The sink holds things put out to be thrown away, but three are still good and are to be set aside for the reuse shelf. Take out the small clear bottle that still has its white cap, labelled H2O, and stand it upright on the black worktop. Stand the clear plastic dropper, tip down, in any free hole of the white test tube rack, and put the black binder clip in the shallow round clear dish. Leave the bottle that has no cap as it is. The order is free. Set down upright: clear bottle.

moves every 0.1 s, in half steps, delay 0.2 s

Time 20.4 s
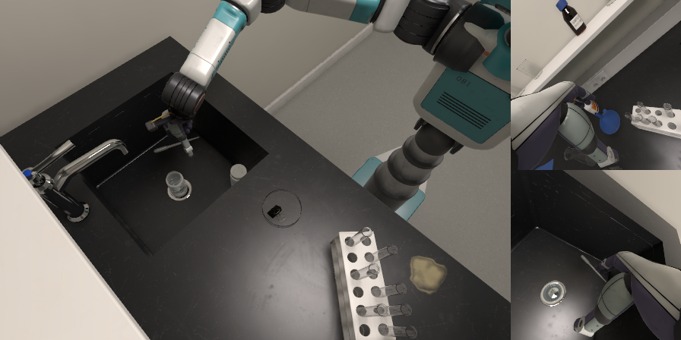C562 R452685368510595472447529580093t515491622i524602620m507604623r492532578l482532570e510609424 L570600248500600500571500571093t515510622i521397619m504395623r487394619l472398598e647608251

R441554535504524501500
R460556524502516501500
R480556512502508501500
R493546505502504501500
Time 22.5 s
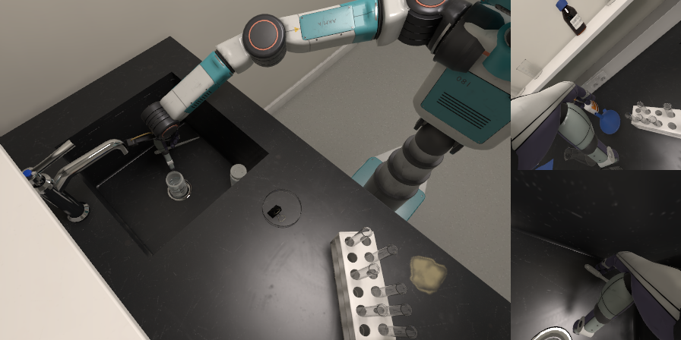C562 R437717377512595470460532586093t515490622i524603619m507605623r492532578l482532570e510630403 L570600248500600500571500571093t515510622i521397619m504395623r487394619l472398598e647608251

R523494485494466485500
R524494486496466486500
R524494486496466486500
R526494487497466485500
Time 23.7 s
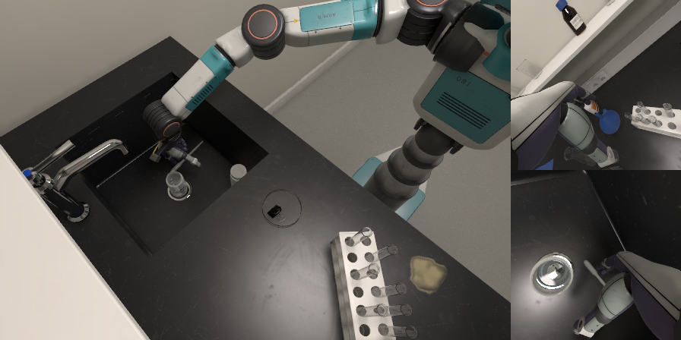C562 R452714369553584486428553544093t515490622i524603619m507605623r492532578l482532570e509628407 L570600248500600500571500571093t515510622i521397619m504395623r487394619l472398598e647608251

hold
hold
R508500496500496500500t500502500i500499501m500498500
R518502494498490499500t500505501i499498501r500499499
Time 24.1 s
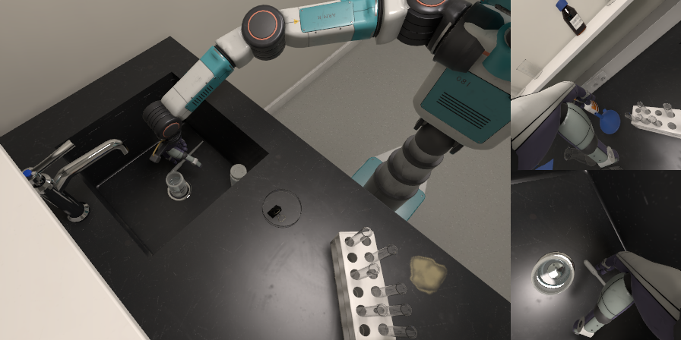C562 R452714369553583486428553544093t515490622i524603619m507605623r492532578l482532570e509628406 L570600248500600500571500571093t515510622i521397619m504395623r487394619l472398598e647608251

R525500492498486499500t500501500i500499501m500499500r500499500
R529500490498482499500t500503500i500497501m500496500
R533502491500482500500t500503499i500496501
R534502489500482500500i500496502m500496500e499486517
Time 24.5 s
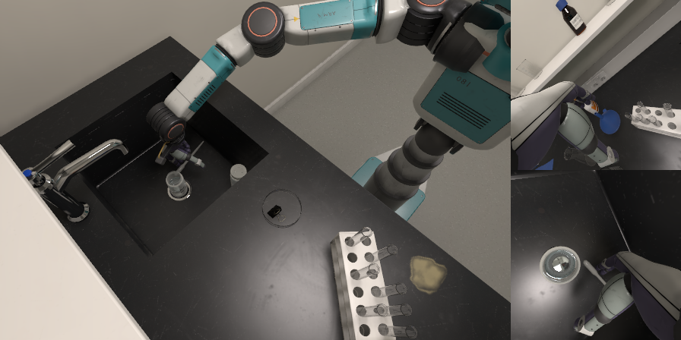C562 R455715368555583489426554539093t515493623i524602620m507604623r492531578l482532570e509627409 L570600248500600500571500571093t515510622i521397619m504395623r487394619l472398598e647608251

R535502492498480499500t500504500i500497501m500496500e501486518
R535502492498480499500t500505500i500497501m500496500
R534504496500482497500t500505500i500497501m500496500
R535502498500482497500t500505500i500496501m500496500
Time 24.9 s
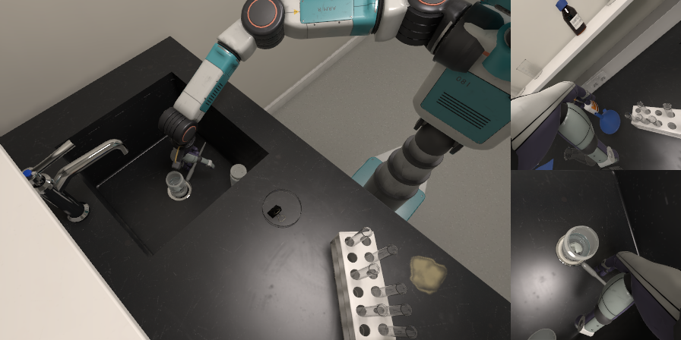C562 R463715366556583497421554527087t515496622i524598621m507599623r492531579l482532570e509624413 L570600248500600500571500571093t515510622i521397619m504395623r487394619l472398598e647608251

R532502498498484499500t500505500i500495501m500496500
R528502500500486500500i500495501m500496500
R524502502501488498500t500504500i500496501m500495500
R517498501500490497500t500503500i500497501m500496500
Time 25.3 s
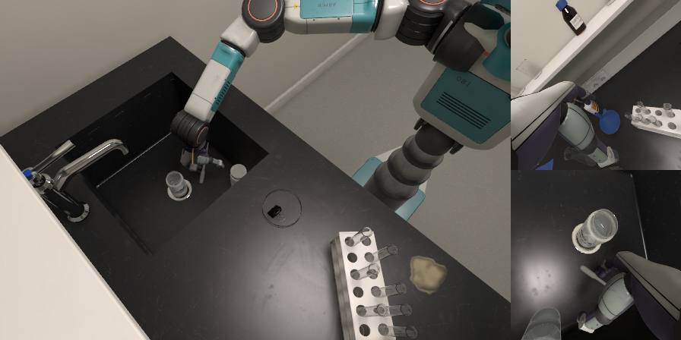C562 R470716365557582504418555516076t515502622i524593622m507594623r492531579l482532570e509623417 L570600248500600500571500571093t515510622i521397619m504395623r487394619l472398598e647608251

R506484502498494499500i500496501m500499500r500500498
R496466502499496502500t500506500i500494501m500498500r500499496l501499497
R497452500497490507500l501499496
R503446500494486513500t499500500i500502500r499500500l500501501
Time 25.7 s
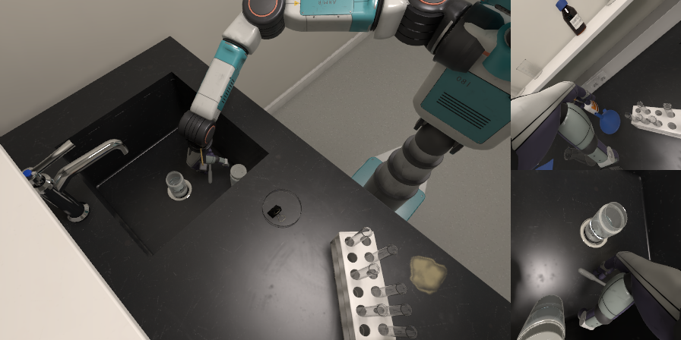C562 R474715366557582508418556510068t515506622i524588623m507589623r492531578l482532570e510622419 L570600248500600500571500571093t515510622i521397619m504395623r487394619l472398598e647608251

R507446501493486512500t500501500i500503500m500498500l500501502
R507450501493486512500t500497500m500500499e506476533
R506460499494486511500t500498500i500501500m500501500l500500502
R503468500497490507500m500501500
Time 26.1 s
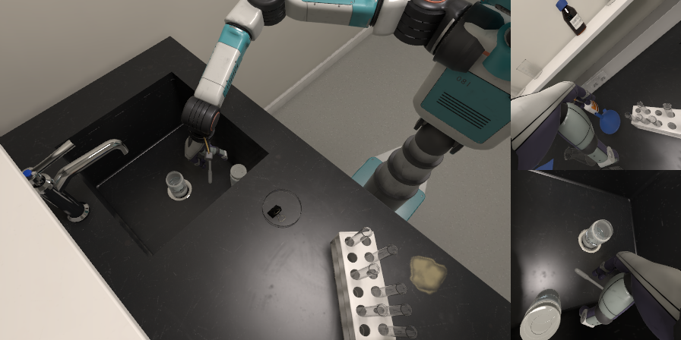C562 R474704366549587510413549500063t515509622i524587623m507588623r491531577l482532569e511617427 L571600248500600500571500571093t515510622i521397619m504395623r487394619l472398598e647608251

R503482500
R502494501499498502500
hold
hold
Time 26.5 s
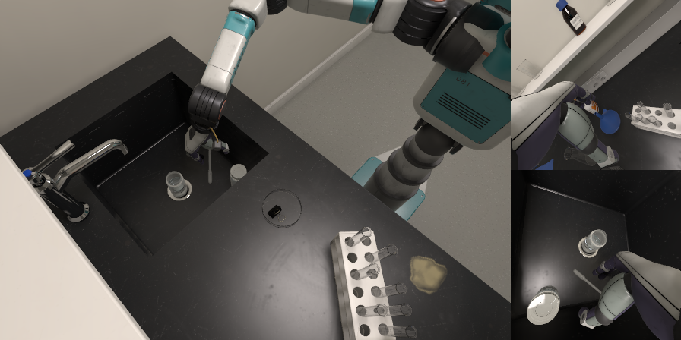C562 R474698366543590510410544493065t515508622i524588623m507588623r491531578l482532570e512614432 L571600248500600500571500571093t515510622i521397619m504395623r487394619l472398598e647608251

hold
Rt500498500i500503499m500501500r500500501
Rt500493500i499508498m499505500r500502512l500501505
Rt500489501i498511498m498510501r497524536l497512523
Rt500489500i498511497m498514500r497550542l492540534
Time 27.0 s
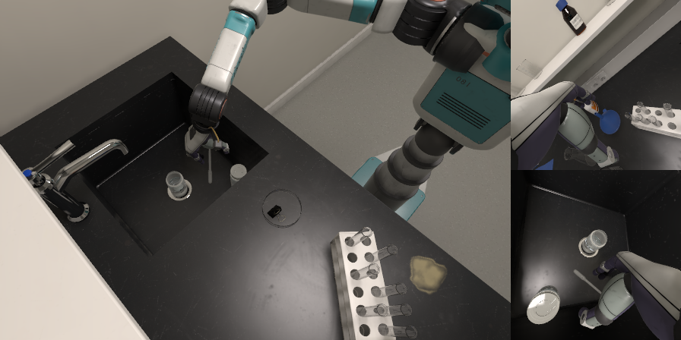C562 R474698366543590510410543492067t515506622i524589623m506589623r491531579l482532571e512614432 L570600248500600500571500571093t515510622i521397619m504395623r487394619l472398598e647608251

Rt500489499i498509497m498512499r497562528l490561524
Rt500493499m499507499r499552507l493556506
Rr500529498l497531496
Rt500498500r500513497l500513495
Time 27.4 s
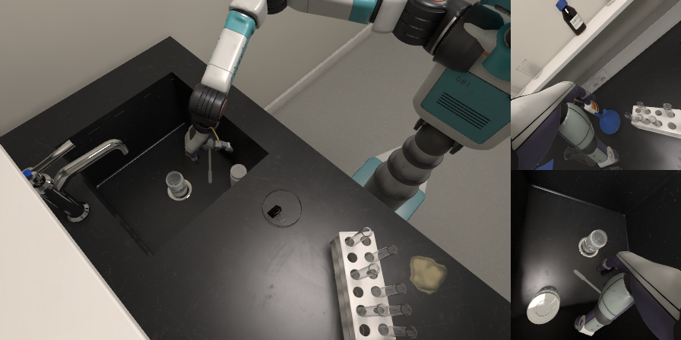C562 R474698366543590510410544492093t515493622i521602620m504603623r487584623l473579606e512614432 L570600248500600500571500571093t515510622i521397619m504395623r487394619l472398598e647608251

R501498498500498500500t500503500i500498500m500497500r500501499l500503499
R502498491498486496500t500507500i500495501m500494500r500495499l501498501
R503498484496472492500t500510500i500492502m500491500r500491500l500494503
R503498480493462489500t500511500i500492502m500489500r500490500l500492504
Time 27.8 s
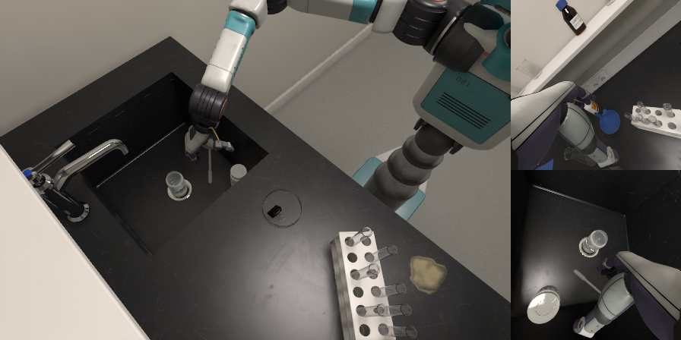C562 R474698366543590511411544490093t515492622i521602619m504603623r487603620l472599600e512614432 L570600248500600500571500571093t515510622i521397619m504395623r487394619l472398598e647608251

R506496477492454488500t500505500i500491502m500494500r500495500l500496502
R508494478491448485500t500505500i500494502m500494500r500496500l500497501
R508494481491446485500i500494501m500499500r500498500
R510492488490448487500t500499500i500499500m500499500r500499500e495500483
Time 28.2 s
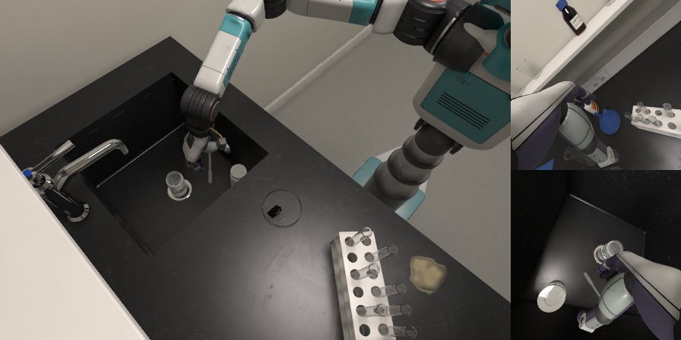C562 R475697361546587520422550461075t515502622i521592622m504593623r488593620l472592603e511615429 L570600248500600500571500571093t515510622i521397619m504395623r487394619l472398598e647608251

R512490492488448486500t500499500r500499500
R512490494487448484500t500501500m500499500
R512494494488446483500t500502500
R512492494488446486500
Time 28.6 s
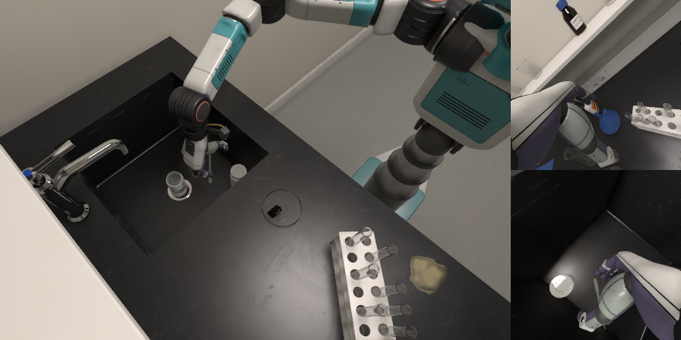C562 R478695359545584532450553431072t515503622i521590622m504591623r488591620l472591603e510616426 L571600248500600500571500571093t515510622i521397619m504395623r487394619l472398598e647608251

R515490494487448484500
R517492495486450486500
R518494497486452486500
R517494498486454486500e496506476
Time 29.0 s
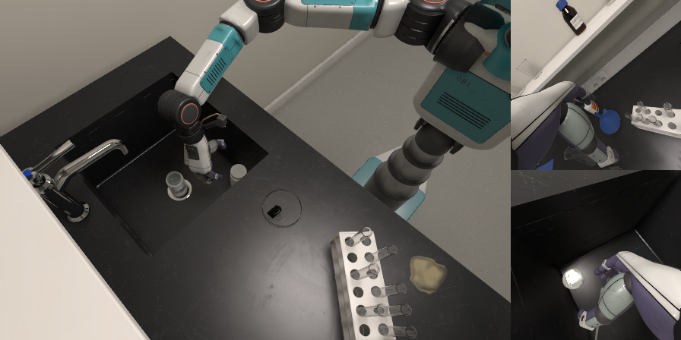C562 R480693358540582541488549414070t515505622i521590622m504591623r488591620l472591603e510619421 L571600248500600500571500571093t515510622i521397619m504395623r487394619l472398598e647608251

R517494495486456486500
R519498495486456489500
R522504495488458490500
R519508495489460491500
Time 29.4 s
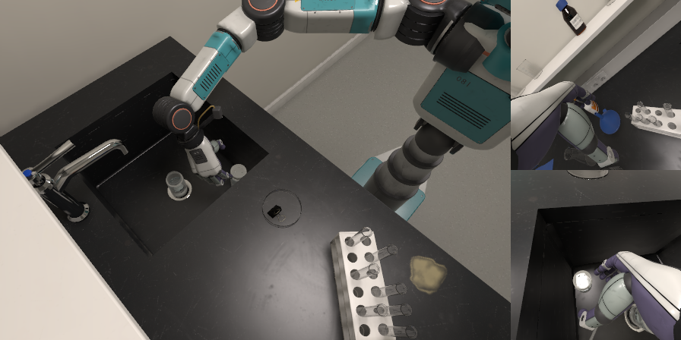C562 R484693357533583545524538411070t515505622i521590622m504591623r488591620l472591603e509621416 L570600248500600500571500571093t515510622i521397619m504395623r487394619l472398598e647608251

R519510492489462491500
R518510494491466492500
R518510497491468492500
R517510495492470494500
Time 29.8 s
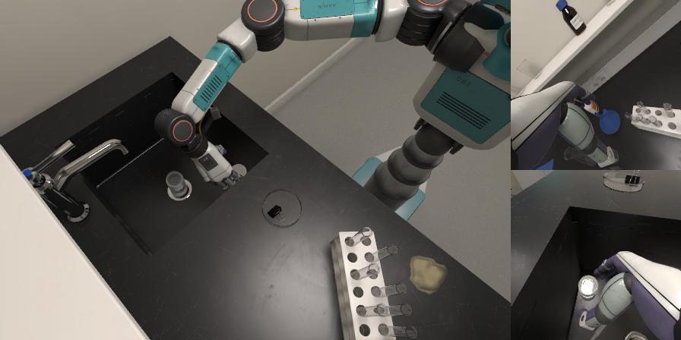C562 R488695355525585546552528419070t515505622i521590622m504591623r488591620l472591603e509624411 L570600248500600500571500571093t515510622i521397619m504395623r487394619l472398598e647608251

R514510496493476497500e500502484
R511516499494484498500
R507520503498492499500
R505516504
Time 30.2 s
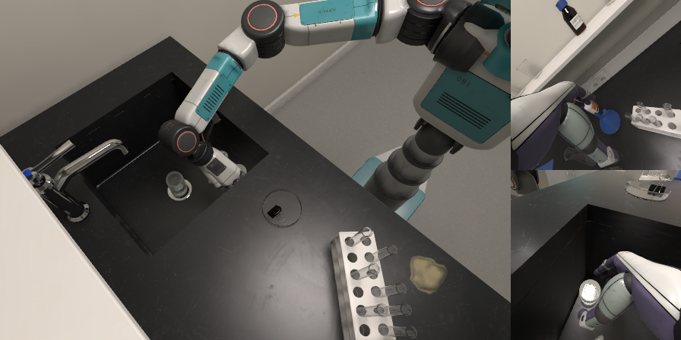C562 R491697354519587545569521430070t515505622i521590622m504591623r488591620l472591603e509626407 L570600248500600500571500571093t515510622i521397619m504395623r487394619l472398598e647608251

hold
hold
hold
R503510500498498499500
R504522501
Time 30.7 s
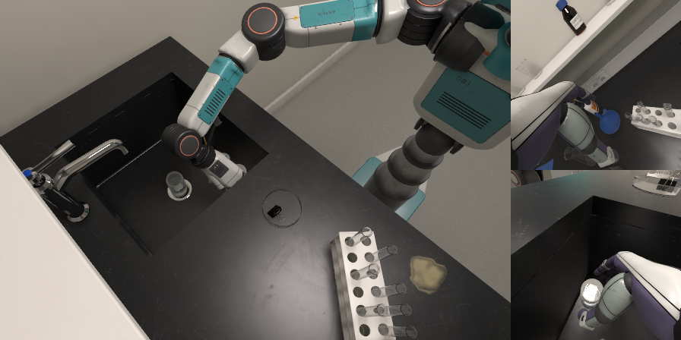C562 R492700355519587546570521432070t515505622i521590622m504591623r488591620l472591603e509627407 L570600248500600500571500571093t515510622i521397619m504395623r487394619l472398598e647608251

R504528501
R504528501
R506524502499500502500
R504518501
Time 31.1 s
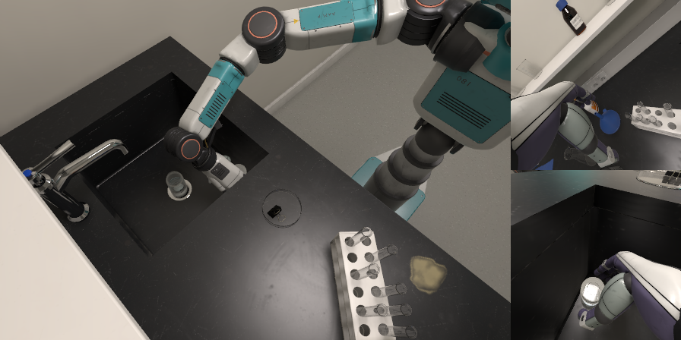C562 R492704355519587545571520432070t515505622i521590622m504591623r488591620l472591603e510629406 L570600248500600500571500571093t515510622i521397619m504395623r487394619l472398598e647608251

R502510501
hold
hold
hold
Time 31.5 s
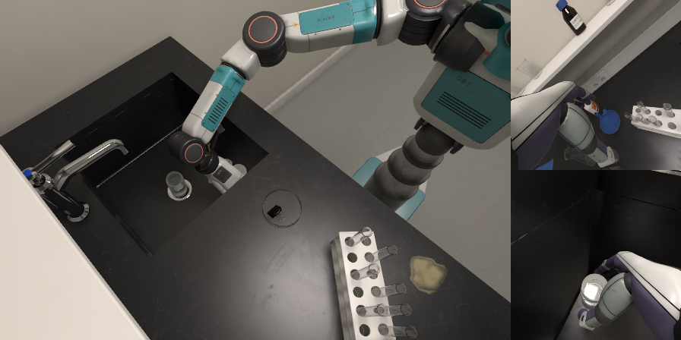C562 R493708355518588545571520432070t515505622i521590622m504591623r488591620l472591603e510631405 L570600248500600500571500571093t515510622i521397619m504395623r487394619l472398598e647608251

Rt500503500i500490501m500496500r500497500l500502499
Rt500504500i500489501m500495500r500496500l500501500
R502500501t500504500i500490501m500495500r500496500l500501500
Rt500503500i500494500m500495500r500496500l500501500
Rt500502500m500495500r500496500l501498501
Rt500502500i500497500m500495500r500496500l501496501
